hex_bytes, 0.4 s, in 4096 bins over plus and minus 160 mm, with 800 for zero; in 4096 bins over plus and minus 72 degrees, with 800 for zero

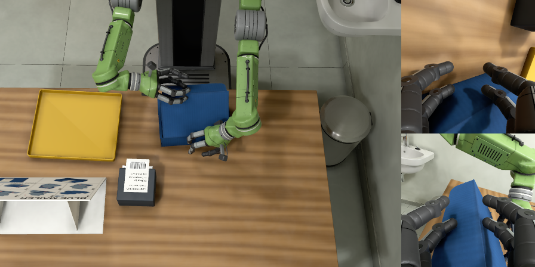R 4 1383 761, 97 23 1, 8 -29 -95, 44, tips 18 -33 147, 18 28 147, -18 28 146, -18 -24 146. L 53 1530 607, -57 82 -5, -82 -57 -8, 40, tips 18 28 147, 18 -28 146, -18 -27 146, -18 28 147. Base. Camera 2399, 4 92 40, 100 -4 0

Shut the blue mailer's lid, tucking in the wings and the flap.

5F57A78897E0803771A568008008008008008008008008008007908177F57FB808800800800AF68008008008008008008007FD80D800800800800800800
